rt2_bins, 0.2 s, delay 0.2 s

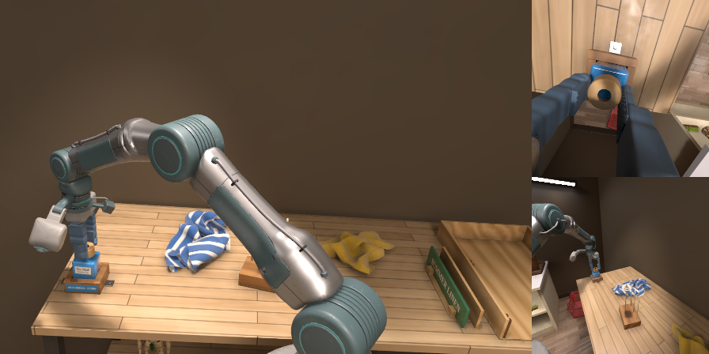R 444 563 110, 0 0 -100, -100 10 0, 41. Base. Camera -590 187 853, 90 -6 -44, -2 -100 8

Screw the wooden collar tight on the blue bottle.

0 133 133 128 129 129 48 251 128 128 128
